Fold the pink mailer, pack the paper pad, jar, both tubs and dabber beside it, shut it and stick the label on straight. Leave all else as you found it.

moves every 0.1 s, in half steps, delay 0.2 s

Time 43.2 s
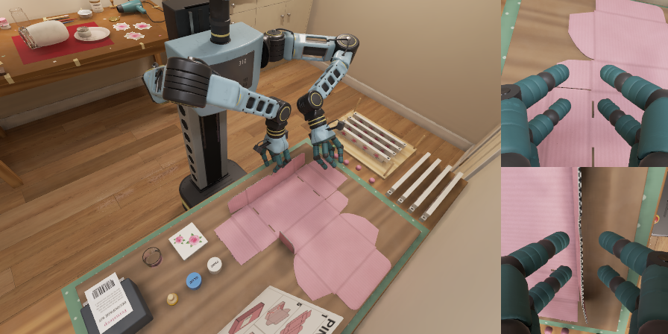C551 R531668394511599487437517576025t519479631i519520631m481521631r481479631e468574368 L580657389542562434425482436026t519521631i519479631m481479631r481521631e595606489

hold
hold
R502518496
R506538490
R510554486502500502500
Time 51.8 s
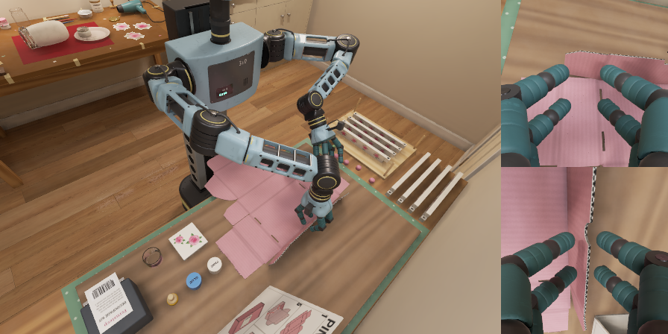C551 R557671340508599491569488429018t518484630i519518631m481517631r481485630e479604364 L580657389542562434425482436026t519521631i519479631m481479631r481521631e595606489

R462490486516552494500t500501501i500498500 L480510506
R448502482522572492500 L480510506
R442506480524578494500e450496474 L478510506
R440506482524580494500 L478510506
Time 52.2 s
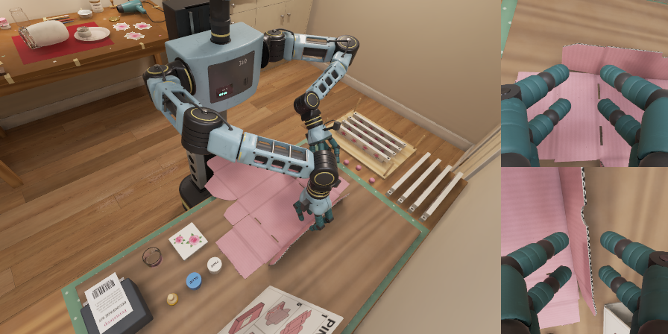C551 R554665338511599492555487417027t518479631i519522631m481522631r481479631e474601361 L577659390542562434425482436026t519521631i519479631m481479631r481521631e595606488

R440504484526580496500 L478510506
R440504486526582498500 L478510508
R442504488526582498500 L480508508
R442502490526580500500 L480508508
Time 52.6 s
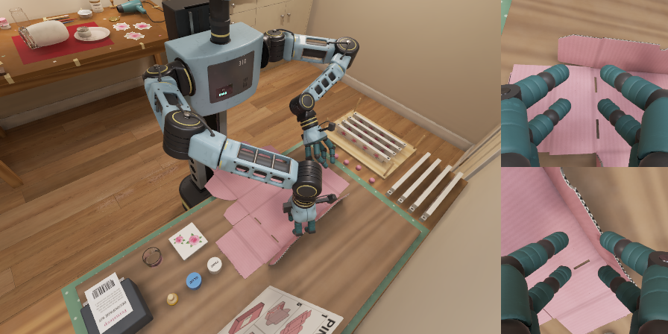C551 R544666335513599501511499401027t518478631i519521631m481521631r481479631e465600356 L573661391542562434425482436026t519521631i519479631m481479631r481521631e595607487

R442502492528580500500 L478510506498498500500
R442500494528580502500 L478510506
R442500496528580502500 L478510506
R442498500528580504500e446496490 L480510508
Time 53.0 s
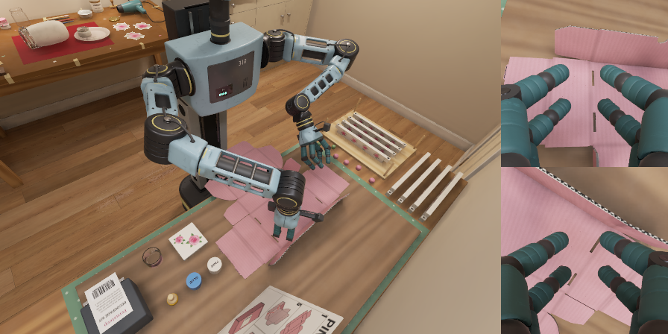C551 R535667333516598510464515408027t518478631i519521631m481521631r481479631e455600353 L570662392542562434426482436026t519521631i519479631m481479631r481521631e595609485

R442498502530578506500e444494494 L480508508
R444496504530578506500 L480508508
R444496504532578508500 L480510508
R444494506532578508500 L480510508
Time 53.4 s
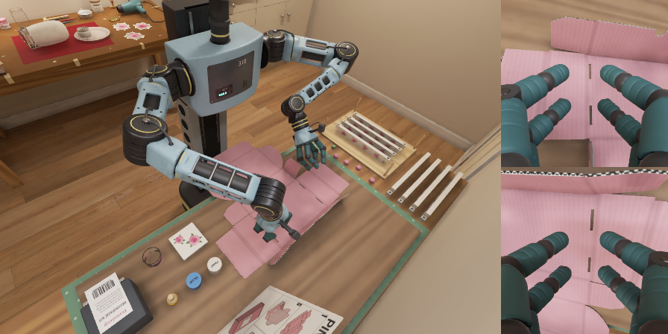C551 R526667332520597516430525433027t518478631i519521631m481521631r481479631e445600351 L567664393542562434426482435026t519521631i519479631m481479631r481521631e594610483

R444494508532578510500 L482508506
R444492512534580512500 L484506506
R442490514538582512500 L486506506
R444490514538582514500e438498510 L488506506
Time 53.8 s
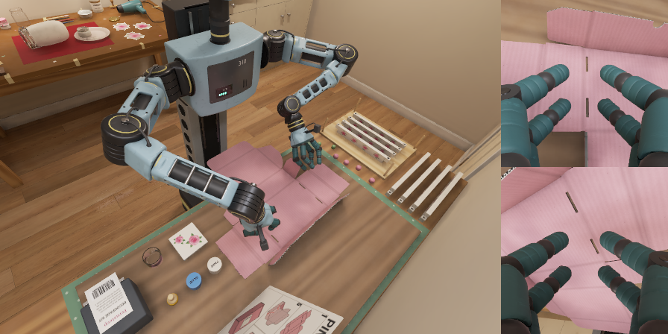C551 R516666333526594524406530483027t518478631i519521631m481521631r481479631e434600350 L564666394542562434426482436026t519521631i519479631m481479631r481521631e594612481

R446490516538578514500e440498512 L490504504
R448490518538576514500e442498514 L492504504
R450488518538574514500 L494504504
R452488520538572516500
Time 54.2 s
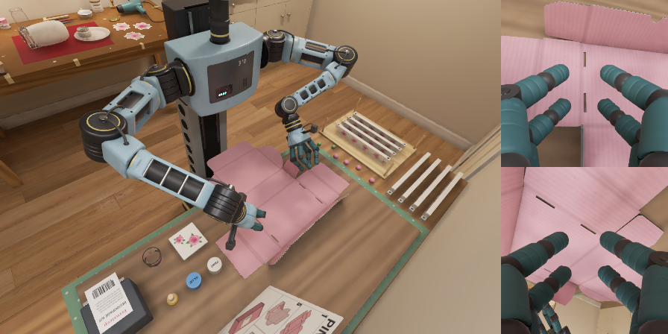C551 R507665336532590530408521534027t518478631i519521631m481521631r481479631e423599352 L562667394542562434426482436026t519521631i519479631m481479631r481521631e593612480

R456488520538566516500 L496500504
R468490516528546512500
hold
R494496504506508502500
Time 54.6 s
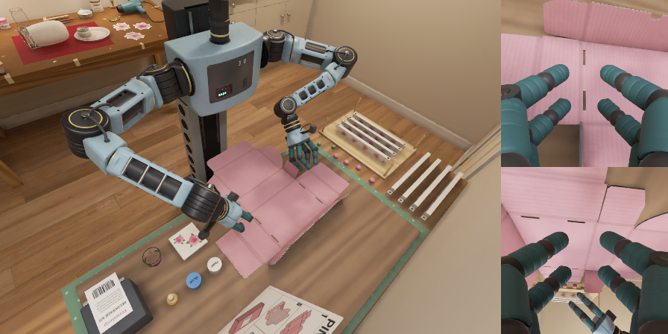C551 R499663339538586535430502571027t518478631i519521631m481521631r481479631e412600355 L561667395542562434426482435026t519521631i519479631m481479631r481521631e593613479

hold
hold
hold
hold
hold
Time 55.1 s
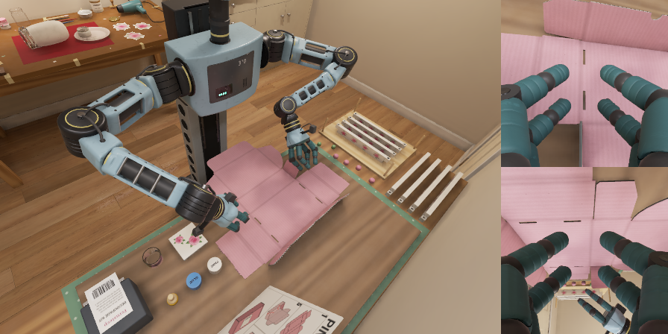C551 R497662339539585536434498576027t518478631i519521631m481521631r481479631e410601356 L561667395542562434426482435026t519521631i519479631m481479631r481521631e593613479

R502498504 L502500502
hold
hold
R500498504
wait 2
L480524522498498500500i500501500m500501500r500499500e496504486
L460548540498498502500t500496499i500506498m500506498r500493498e490472456
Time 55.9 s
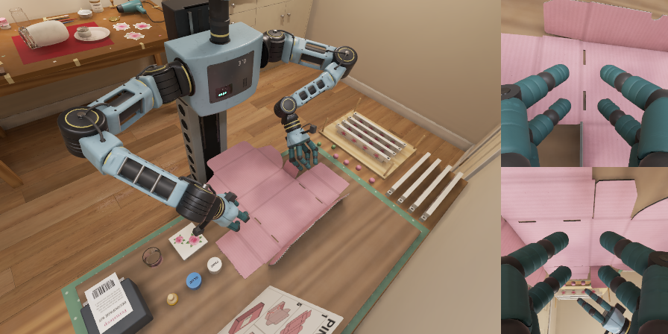C551 R498662339539585536434498575027t518478631i519521631m481521631r481479631e410601356 L561667395542562434426482436026t519521631i519479631m481479631r481521631e593613479

L450558548t500499500i500501500m500501500r500499500e476446426
L456552544t500495499i500507498m500507498r500493498e466430412
L460546538t500501501i500498501m500498501r500502501e458440410
L466540534e452456416
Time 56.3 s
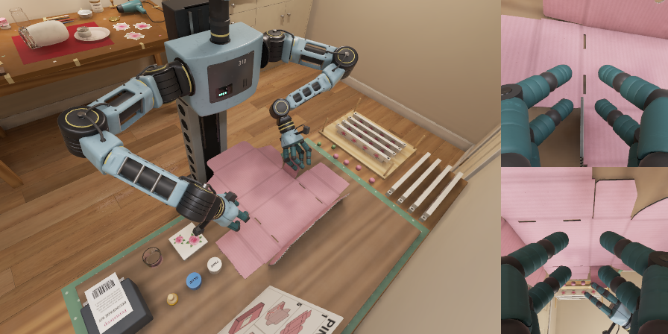C551 R498662340539585536434498575027t518478631i519521631m481521631r481479631e410601356 L556673399542561433426480435021t519519631i519482630m481482630r481518630e592610473

L476528526r500504501e464476442
Lt500501500e480488470
hold
Lt500494500i500505500m500505500r500495500
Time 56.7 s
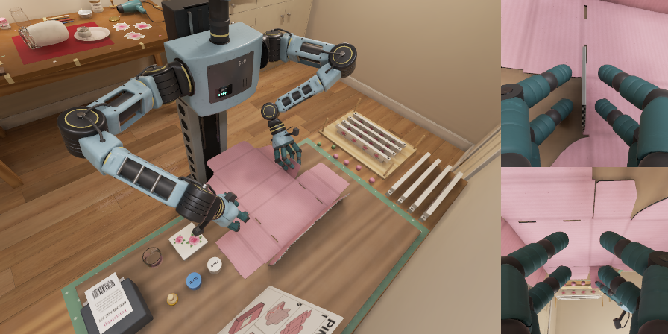C551 R498662339539585536434498575027t518478631i519521631m481521631r481479631e410601356 L550681405542561433426480435023t519520631i519481631m481481631r481519631e585602460

L500500502r500495500
Li500505500m500505500r500495500
Lt500494500i500505500m500505500r500495500
Lt500494500i500505500m500505500r500495500
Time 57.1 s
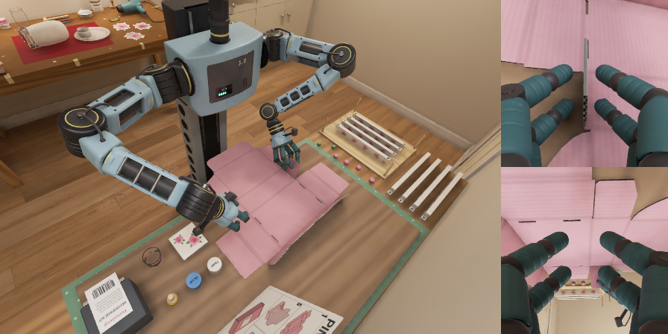C551 R498662339539585536434498575027t518478631i519521631m481521631r481479631e410601356 L549681405542562434426481435016t519516631i519483631m481483631r481517631e584601458

Lt500494500i500505500m500505500r500495500
Lt500494500i500505500m500505500r500495500
Lt500495500i500505500m500505500r500495500
L502498502500500502500t500498500i500505500m500505500r500495500
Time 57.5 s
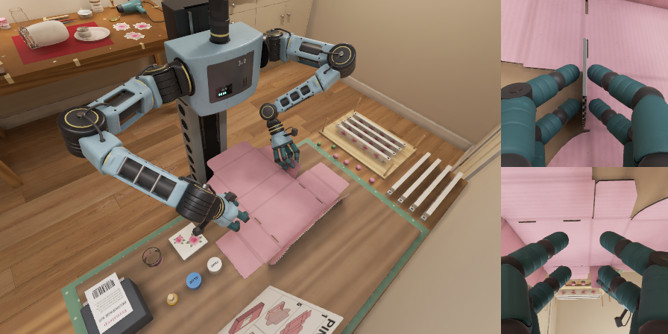C551 R498662339539585536434498575027t518478631i519521631m481521631r481479631e410601356 L549681405542562434427481435004t518509631i519489631m481489631r481511631e584601458

L508494502510500510500t500498499i500502500m500501500r500497500
L514490502522500520500t500487493i500517491m500517491r500484492
L518484502532500526500t500477486i500532479m500531479r500470479
L518482502534502530500t500471480i500540467m500540467r500462468
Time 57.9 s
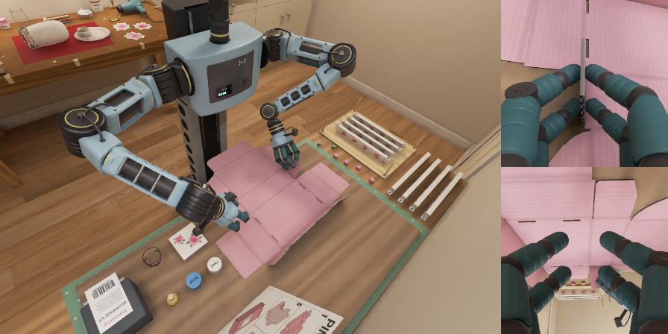C551 R498662339539585536434498575027t518478631i519521631m481521631r481479631e410601356 L550681405542563435427480435000t518507632i519491632m481491632r481508632e585600459

L518482500536502532500e518458564
L518484498536502534500r500464470e518476562
L520486498536500534500t500473482m500538468
L522488496536500534500
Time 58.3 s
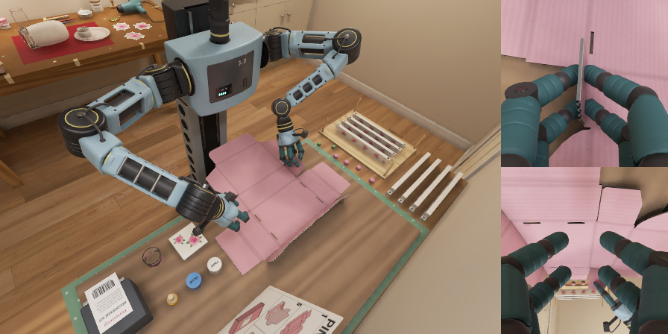C551 R498662339539585536434498575027t518478631i519521631m481521631r481479631e410601356 L553679405530580448430482431000t519504630i519492631m481493631r481505630e588592469

L522490496536500534500
L522492496536502534500
L520494494538504532500
L518494492540506528500
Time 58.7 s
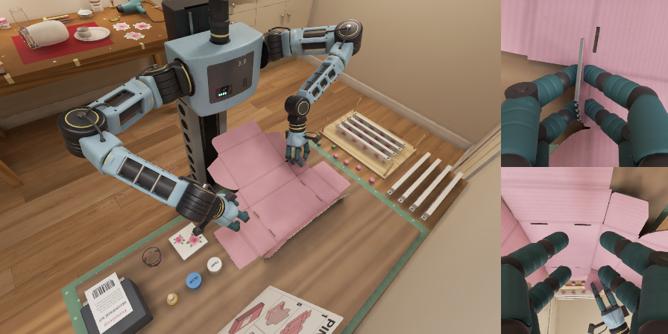C551 R498662340539585536434498575027t518478631i519521631m481521631r481479631e410601356 L556677405514593466433483428000t519504630i519492631m481493631r481505630e590589477

L518496492544508526500
L516498492544510526500
L516500492544510526500
L516502492542512528500
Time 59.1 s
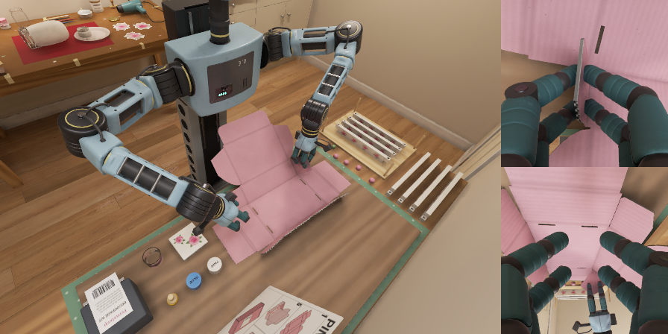C551 R498662340539585536434498575027t518478631i519521631m481521631r481479631e410601356 L559676404497599487433489426000t519504630i519492631m481493631r481505630e590590475

L516504492542512528500
L516508492542512528500
L516510494542512528500
L514512494540512526500
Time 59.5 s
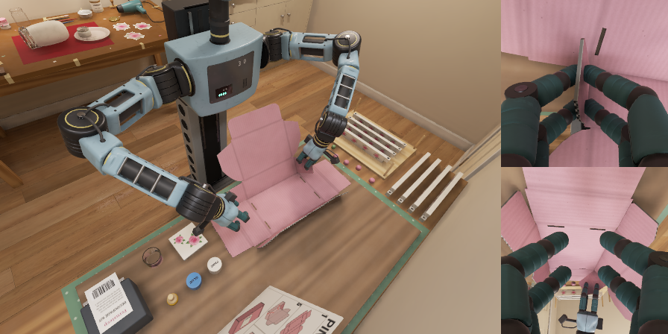C551 R498662339539585536434498575027t518478631i519521631m481521631r481479631e410601356 L562676403482598512430496429000t519504630i519492631m481493631r481505630e588596466

L514514496534512522500
L514514498526512518500
L512514498t500474483
L512514498508504506500
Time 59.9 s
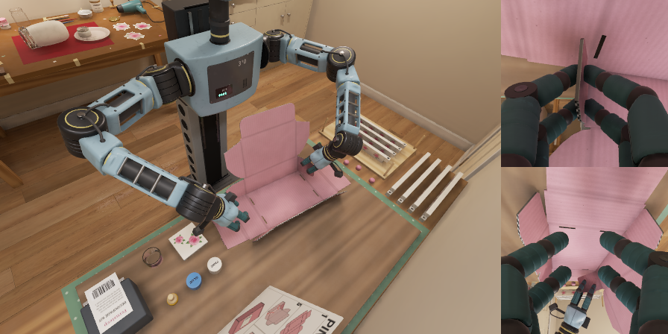C551 R498662339539585536434498575027t518478631i519521631m481521631r481479631e410601356 L565678402469588535425500433000t519504630i519492631m481493631r481505630e582604455

L512516494
L512518494
hold
L508514498
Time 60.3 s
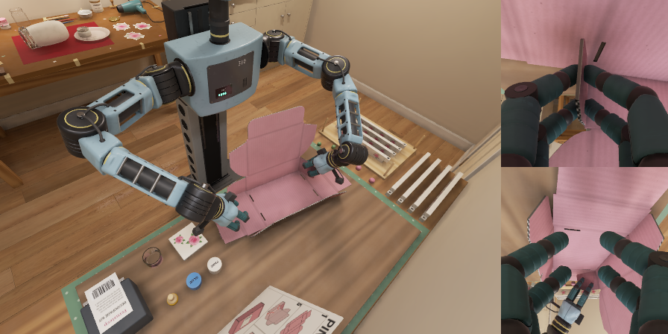C551 R497662340539585536434498575027t518478631i519521631m481521631r481479631e410601356 L566680401465584542423500436000t519504630i519492631m481493631r481505630e578609450

hold
hold
hold
R490506544498514500500 L506512500t500479488i500534475m500532477r500469479
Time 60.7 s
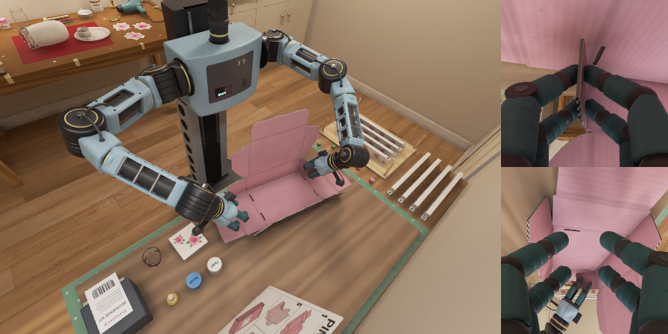C551 R497662340539585536434498575027t518478631i519521631m481521631r481479631e410601356 L567680400464583543423500436000t518504630i519492631m481494630r481506630e577611448

R480510586496526498500 Lt500484492i500528482m500525484r500476486
R472512620494534496500 Lt500487494i500523486m500521488r500480489
R472514628494536496500 L504512502i500519490m500517491r500483491
R480522620494538496500 L506514500t500488494i500516491m500515492r500486493
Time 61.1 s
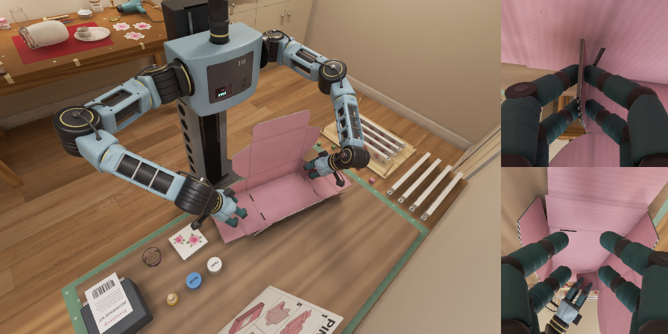C551 R496663345541585533439499580027t518478631i519521631m481521631r481479631e405602358 L567681400464583544423500436000t518505631i519492631m481494630r481506630e576611448

R490530606496538496500 Lt500489495i500515493m500513494r500487494
R494530592498532496500 Lt500491496i500514493m500512495r500489495
R496522578498522496500 L504512502i500513494m500511496r500490496
R496510552 Lt501492496m500510496
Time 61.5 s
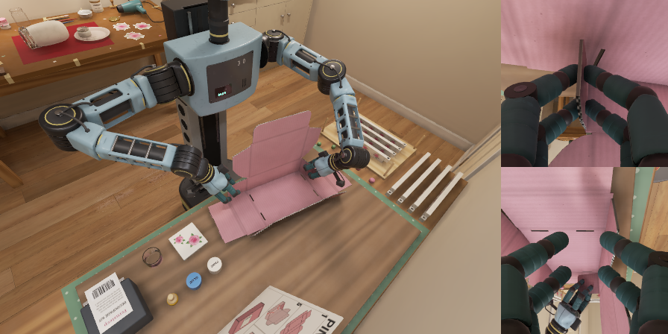C551 R492667365549585519458504591027t518479631i519521631m481521631r481479631e391609367 L567681400464583543423500436000t518505631i519491631m481493630r481507629e576611448

R498504528 Li500512494r500491497
Lm500509496
Lt500493497
Lr500492497
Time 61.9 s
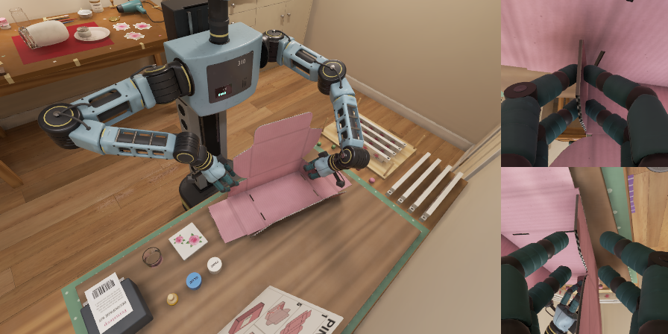C551 R491670374552584513468506594027t518479631i519521631m481521631r481479631e387612371 L567681400465583543423500436000t518505631i519491632m481493630r481507630e576611448

hold
Li500512495m500508497
hold
hold
R502500502
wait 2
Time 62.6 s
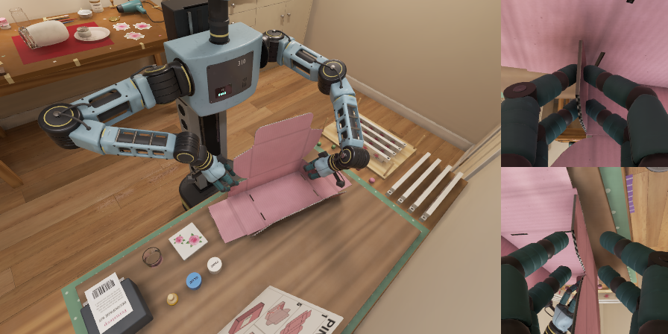C551 R491670375552584513467505594027t518479631i519521631m481521631r481479631e387612371 L567681399465583543423500436000t518505631i519491632m481493630r481507630e576611448

R510510498502492502500 Lt501486493i500522488m500518491r500482491
R520522496504482502500 Lt501478486i500534476m500530480r500469480
R526530494504474504500 Lt501473481i500541467m500537471r500463471
R528532494504474504500t500506499i500495500m500496500r500504500 Lt500473481i500541466m500537470r500463471
R526532500502482502500
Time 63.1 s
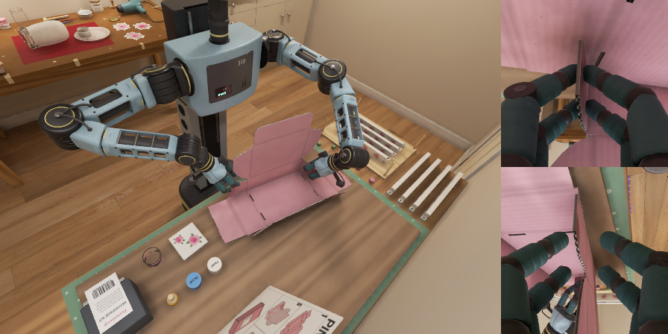C551 R492671374551584516464504593027t518479631i519521631m481521631r481479631e389611369 L567681400465583543423500436000t518504631i519491631m481494630r481507630e576611448

R524532504500486500500t500506500m500491500r500509500
R522522496498466500500t500504500i500495500m500496500r500504500
R524512482498440502500t500504500i500495500m500496500r500504500
R528502474498420502500t500503500m500497500r500503500
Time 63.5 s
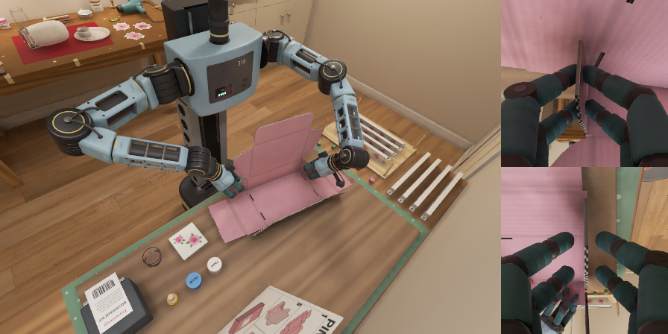C551 R497677374547585524452502588017t518484631i519517631m481517631r481483631e398608362 L567682400465583543423500436000t518504630i519491631m481494630r481506629e576611448

R532498474500412502500t500506497i500490496m500490496r500510496
R538496478500410500500t500514493i500478489m500478489r500522489
R540496484500408500500t500518489i500471482m500472482r500529482
R542496490500408500500t500512493i500477486m500480488r500525485
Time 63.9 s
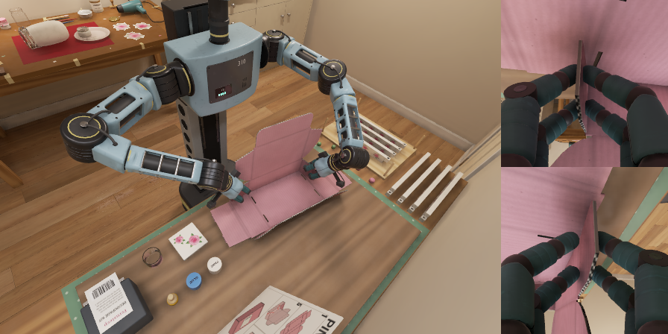C551 R500679371536586537426502567009t518488631i519513631m481513631r481487631e411606355 L567681399465583543423501436000t518504630i519491631m481494630r481506629e576611448

R544496496500408500500t500507497i500484491m500486492r500518490
R546498502498408500500t500509496i500482490m500483491r500520489
R546498506498408500500m500482489 L502508504498500498500
R544498512498408502500t500510495m500481489
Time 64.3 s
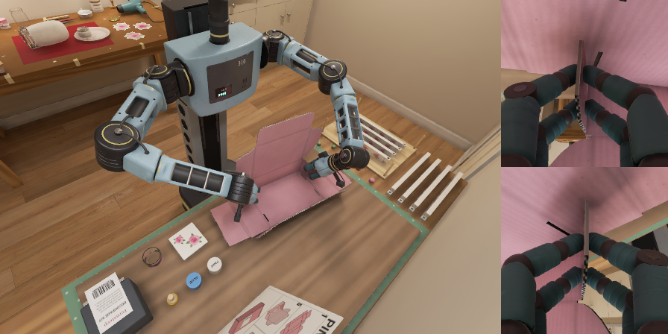C551 R506679368507585551401501513000t518494627i519507628m481505627r481492629e431606350 L567681399465583543423501436000t518504630i519492631m481494630r481506629e577611448

R544498516498410502500m500481489
R542500524498410502500i500483490m500482489r500517490
R540500528496410500500
R536500532496410500500i500484491r500515491
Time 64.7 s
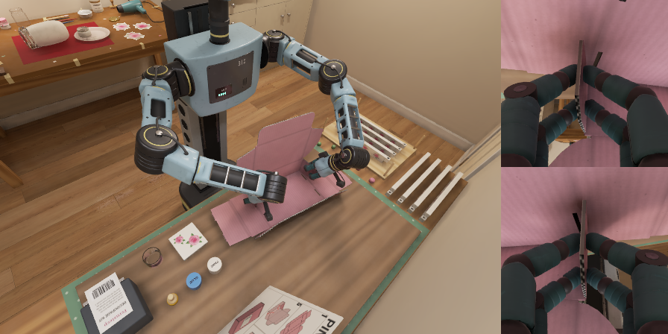C551 R513678369479585548408500460000t518493628i519507628m481507628r481494628e452608351 L568682399465583543423500436000t518504630i519492631m481493630r481505629e577611448

R532500534496410500500e590492542 Lr500465473
R526500538496410500500
R522500538496414500500t500511494i500483490m500478488 L498508502
R516500530496438500500
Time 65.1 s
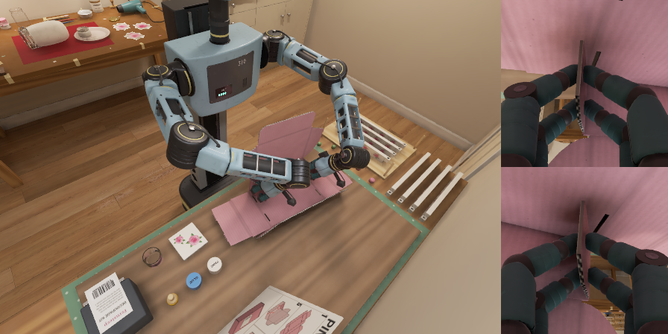C551 R518678373457585530442500419000t518493628i519507628m481509628r481495628e468608357 L568681400465583543423500437000t518504630i519492631m481493630r481505629e577611448

R510500516496472498500t500508496i500487493m500482491r500511494 Li500539468m500539469r500466472
R502500494496522496500t500502499i500495498m500496498r500506497
R494500472496564496500t500499500i500500499m500503500r500502498
R486496460496592496500t500497500i500502499m500505500r500500498
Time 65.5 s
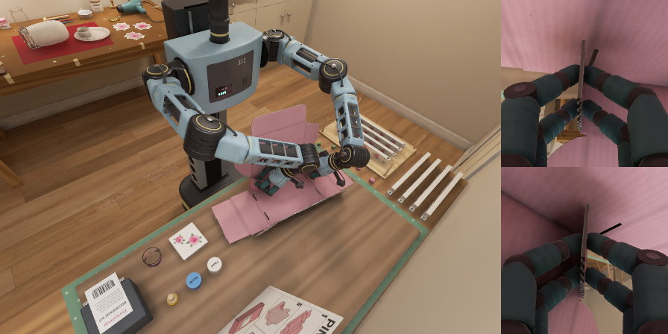C551 R519678377448585513476500403000t518494628i519508628m481506627r481492630e476607362 L568681400466584542422500437000t518504630i519492631m481491631r481503629e577610448

R478490454496602498500t501500500i500499500m500501500r500501499
R472478454498598498500t500498500i500501500m500502500r500499499
R474466454500588498500t500491501i500509501m500509501r500489501
R482452454500570498500t500489502i500513501m500511502r500485501
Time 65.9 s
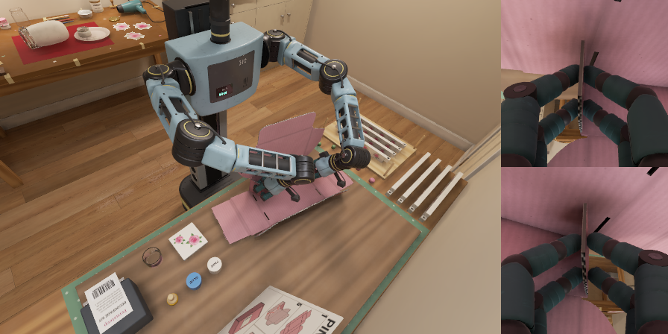C551 R518678373459586532437499422002t518491628i519510628m481511628r481493629e467608357 L568681400465583543423500437000t518504630i519492631m481492630r481504629e577611448

R488444456500552500500t500490502i500512502m500509502r500487502e448472488
R494458470500530500500t500494502m500505502
Rt500496501i500503501m500503501
Rm500502501
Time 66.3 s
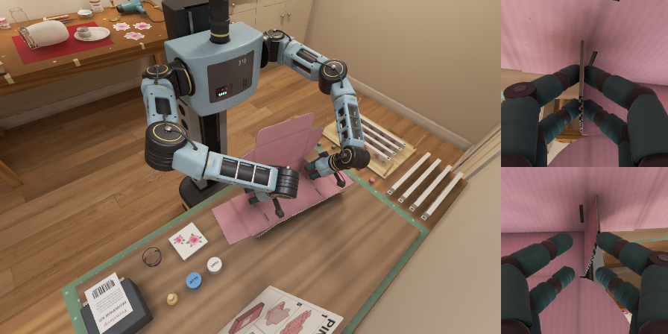C551 R515671365478586546410500457023t518481630i519520630m481519630r481481630e454605352 L568681399465583543423501436000t518504630i519492631m481492630r481504629e577611448

R498498500
hold
Rm500501500
hold
hold
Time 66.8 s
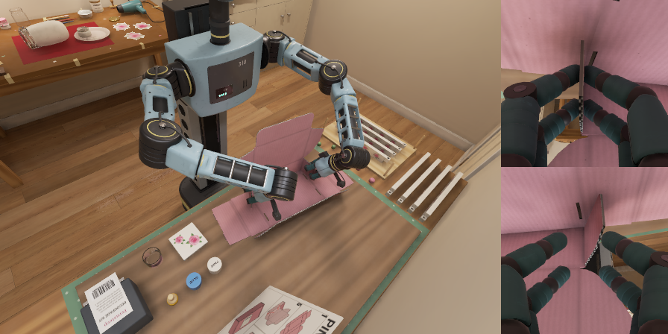C551 R515668363481586547407500463029t518477631i519523631m481523631r481478631e452603352 L568681399465583543423501436000t518504630i519492631m481492630r481504629e577611448

Lm500539470r500466470
R498500502
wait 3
R500498486498478488500t500502499i500496499m500496499r500503499
R502496470494458476500t500509497i500486496m500486496r500513496
R502494460492444468500t500504500i500494499m500493499r500506499
R502494458490440466500t500510497i500485495m500484495r500515495
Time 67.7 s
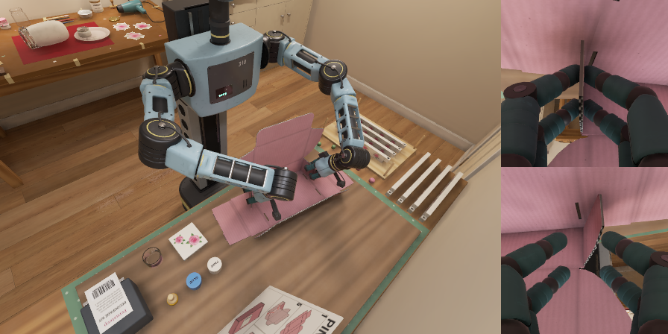C551 R515668363481586547408502460028t518478631i519522631m481523631r481478630e452603352 L568681399465583543423501436000t518504630i519492631m481492630r481504629e577611448

R502496458490438464500t500496502i500507502m500506502r500494502
R504496458490436462500r500492503
R504494456490434462500
R502494454488434462500
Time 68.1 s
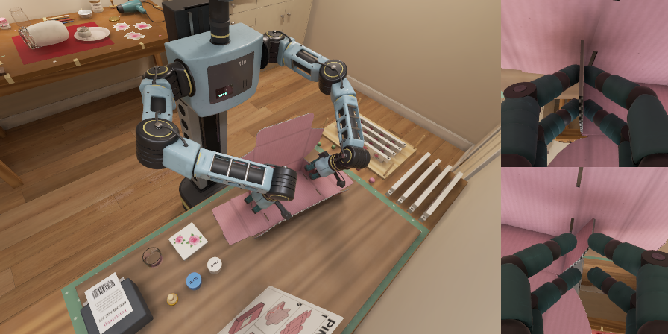C551 R516667355484592537429515432009t518486629i519511628m481510628r481489627e450603351 L568681399465583543423501436000t518504630i519492631m481492630r481504629e577611448

R502494454488432460500
R502496454488434460500e470498496
R502496456490436462500
R502496458490438464500
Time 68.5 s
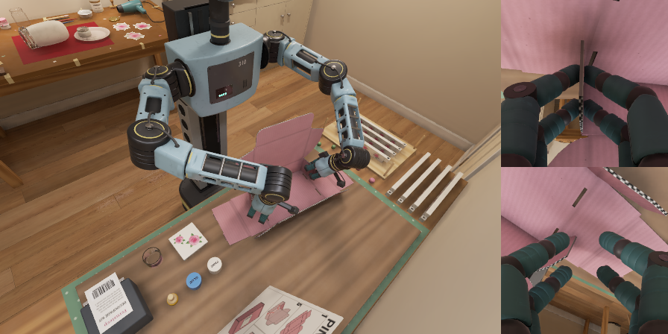C551 R516667348492596528459522411025t518480631i519521631m481520631r481480631e446603351 L568681399465583543423501436000t518504630i519492631m481492630r481504629e577611448

R500498458490438464500
R502498456490436462500 Lm500538471r500465470
R502500454488436462500
R504506454490436462500
